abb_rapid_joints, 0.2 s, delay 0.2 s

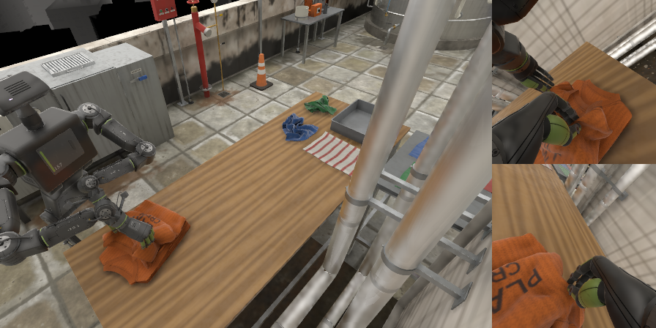R joints 73 35 -82 95 52 -66 47, 556 -101 135, -5 -3 -100, 95 30 -6, 0, tips 18 48 121, 23 60 126, 4 53 124, -13 51 122, -28 52 109. L joints 62 4 -83 109 28 -95 77, 388 -112 129, 0 -1 -100, -96 29 0, 0, tips 16 -43 123, 20 -59 126, 4 -58 125, -13 -54 122, -27 -54 109. Torso joints 460. Base. Camera 1216 -457 1113, -33 65 -68, 91 42 -4
T_ROB_R: MoveAbsJ [73.4,34.5,-81.8,95.0,51.6,-66.0,47.3], vmax, fine, tool0;
T_ROB_R: g_MoveTo 0.0;
T_ROB_R: Set_thumb [18.0,48.2,121.1];
T_ROB_R: Set_index [22.9,59.9,126.2];
T_ROB_R: Set_middle [3.6,52.8,123.8];
T_ROB_R: Set_ring [-12.9,50.9,121.6];
T_ROB_R: Set_little [-27.7,52.1,109.1];
T_ROB_L: MoveAbsJ [62.2,4.2,-83.4,108.5,27.7,-95.1,77.3], vmax, fine, tool0;
T_ROB_L: g_MoveTo 0.5;
T_ROB_L: Set_thumb [16.0,-43.0,122.7];
T_ROB_L: Set_index [19.8,-59.4,125.6];
T_ROB_L: Set_middle [4.2,-57.7,124.9];
T_ROB_L: Set_ring [-13.1,-53.8,121.8];
T_ROB_L: Set_little [-27.4,-54.1,109.4];
Set_torso [460.3];
Set_base [0.0,0.0,0.0];

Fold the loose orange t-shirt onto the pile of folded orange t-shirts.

T_ROB_R: MoveAbsJ [71.5,38.7,-83.0,95.0,51.4,-61.5,45.1], vmax, fine, tool0;
T_ROB_R: Set_thumb [18.9,68.4,110.3];
T_ROB_R: Set_index [20.1,40.2,118.2];
T_ROB_R: Set_middle [4.6,48.0,121.7];
T_ROB_R: Set_ring [-12.8,51.4,121.5];
T_ROB_L: MoveAbsJ [60.6,-1.5,-87.3,100.4,24.8,-91.3,79.2], vmax, fine, tool0;
T_ROB_L: g_MoveTo 0.0;
T_ROB_L: Set_thumb [18.5,-67.0,110.2];
T_ROB_L: Set_index [19.7,-41.3,118.5];
T_ROB_L: Set_middle [4.1,-50.3,121.8];
T_ROB_L: Set_ring [-12.8,-52.0,121.1];
T_ROB_L: Set_little [-27.3,-54.1,109.4];
Set_base [0.1,-0.1,0.0];
